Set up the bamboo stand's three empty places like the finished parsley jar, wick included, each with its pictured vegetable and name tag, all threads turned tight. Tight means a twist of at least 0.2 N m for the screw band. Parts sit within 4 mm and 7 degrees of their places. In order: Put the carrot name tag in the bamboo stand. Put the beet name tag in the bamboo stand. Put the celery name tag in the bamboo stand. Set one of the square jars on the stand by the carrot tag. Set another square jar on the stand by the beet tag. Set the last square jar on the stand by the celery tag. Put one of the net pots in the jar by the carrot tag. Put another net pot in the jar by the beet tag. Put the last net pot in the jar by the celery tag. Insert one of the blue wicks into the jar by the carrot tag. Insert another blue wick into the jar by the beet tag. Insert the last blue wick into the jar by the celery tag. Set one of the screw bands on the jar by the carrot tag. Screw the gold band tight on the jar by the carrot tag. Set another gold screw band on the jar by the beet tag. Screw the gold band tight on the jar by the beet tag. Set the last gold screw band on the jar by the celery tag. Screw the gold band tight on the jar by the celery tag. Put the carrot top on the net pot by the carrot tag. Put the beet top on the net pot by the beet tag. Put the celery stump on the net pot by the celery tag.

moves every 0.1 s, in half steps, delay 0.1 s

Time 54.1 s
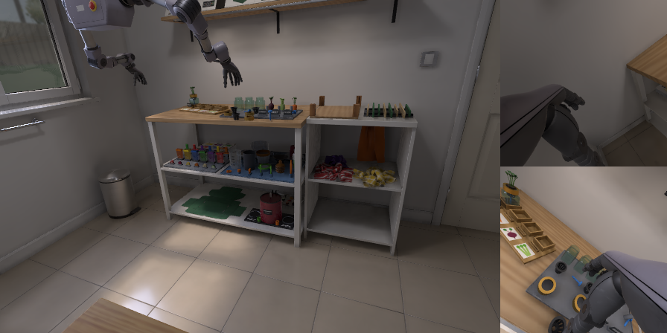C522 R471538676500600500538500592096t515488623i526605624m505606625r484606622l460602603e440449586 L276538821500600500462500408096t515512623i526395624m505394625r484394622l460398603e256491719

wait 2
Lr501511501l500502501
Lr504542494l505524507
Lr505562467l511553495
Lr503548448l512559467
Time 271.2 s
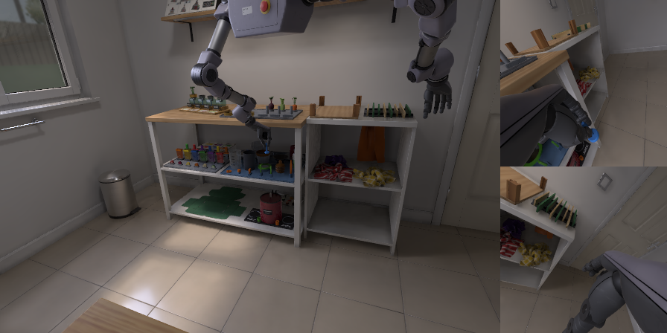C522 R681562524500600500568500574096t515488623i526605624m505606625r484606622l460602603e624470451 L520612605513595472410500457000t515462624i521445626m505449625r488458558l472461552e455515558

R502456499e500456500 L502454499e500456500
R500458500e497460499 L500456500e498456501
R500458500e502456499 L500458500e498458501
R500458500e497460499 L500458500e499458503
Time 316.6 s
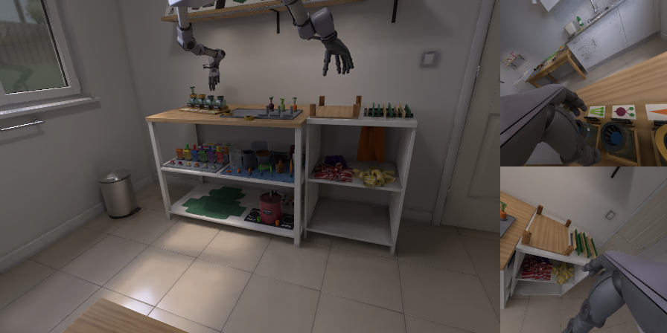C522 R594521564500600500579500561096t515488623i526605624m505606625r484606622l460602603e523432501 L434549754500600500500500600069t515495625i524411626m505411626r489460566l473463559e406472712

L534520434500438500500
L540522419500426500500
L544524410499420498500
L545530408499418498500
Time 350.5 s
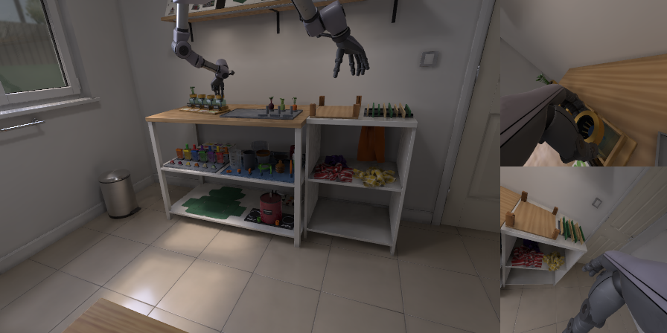C522 R597521532500600500584500554096t515488623i526605624m505606625r484606622l460602603e521432476 L446560744499600500530500405051t515487624i523420625m505421625r488457555l472459551e402482664

L499504498501620497500
L499504498501606497500
L499504498499590498500
L499504498500582500500
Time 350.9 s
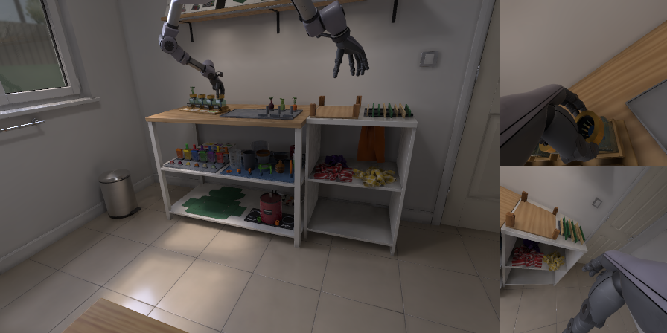C522 R597521532500600500584500554096t515488623i526605624m505606625r484606622l460602603e521432476 L446560744500600500463500407051t515487624i524420625m505421625r488457555l472459551e390475666

L497504499500574500500
L497504499500570500500
L497504499499568498500
L499504498498566501500
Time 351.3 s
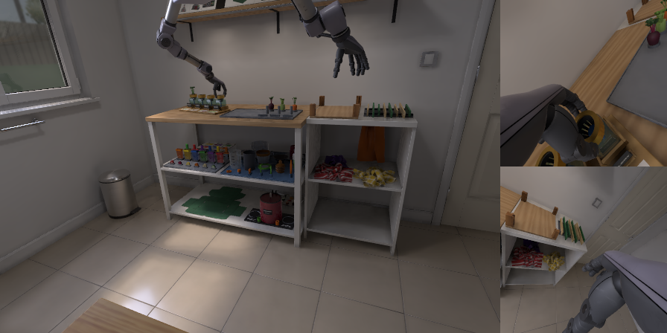C522 R597521532500600500584500554096t515488623i526605624m505606625r484606622l460602603e521432476 L446561744500600501422500438051t515487624i524420625m505421625r488457555l472459551e385469675

L499504498498568501500
L499504498498570501500
L499504498497572499500
L500504500497586499500
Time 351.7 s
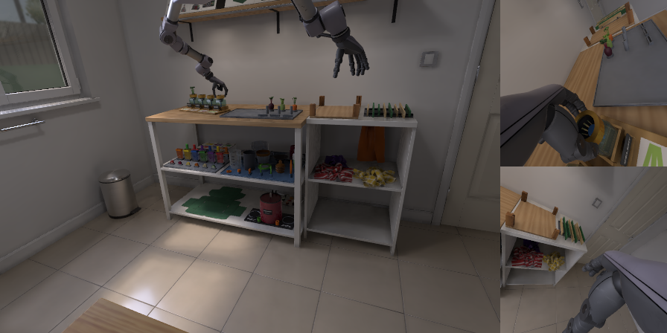C522 R597521532500600500584500554096t515488623i526605624m505606625r484606622l460602603e521432476 L446561744500600500402500481051t516487624i524420625m505421625r488457555l472459551e386463687

L500504500500604500500
L500504500500618500500t500489499i500506500m500505499
L498504501500624500500t499500500i500501500m500501500
L500502500498600501500t500501500i500501500m500500501
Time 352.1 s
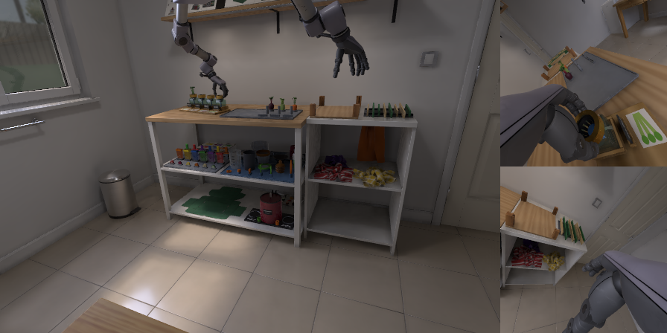C522 R597521532500600500584500554096t515488623i526605624m505606625r484606622l460602603e521432476 L446561744500600501415500553052t516486624i524418626m505420625r488457555l472459551e402465697

L501502497496552502500t500501500i500501500m500499500
Lt500501500i500500499
L499500498501504502500t500501500i500499500
L500500500501476502500t500505500i500495500m500495500r500500501
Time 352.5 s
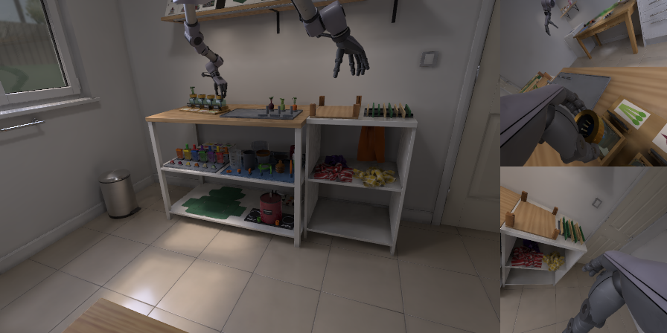C522 R597521532500600500584500554096t515488623i526605624m505606625r484606622l460602603e521432476 L446561744500600499437501578056t516489625i524417625m505418626r488457555l472459551e421467702

L500500500501428502500t499505500i501494501m500493500r500502505l500501504
L499498498500394500500i500497500m500495500r500501505
L498498496499382498500r500501505l500501504
L501498497498388496500r500501505l500501504
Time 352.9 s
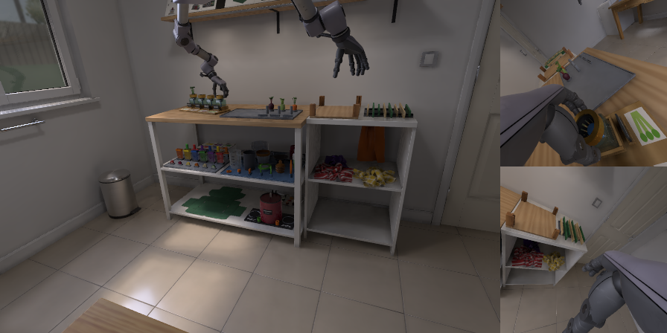C522 R597521532500600500584500554096t515488623i526605624m505606625r484606622l460602603e521432476 L446561744499600500407499536066t515494625i524412626m505412626r488458560l472460554e404466697

L501500497501408497500r500501505l500501504
L502500499502420499500r500501504l500501503
L502500499501424497500l500501502
L500498500503430496500
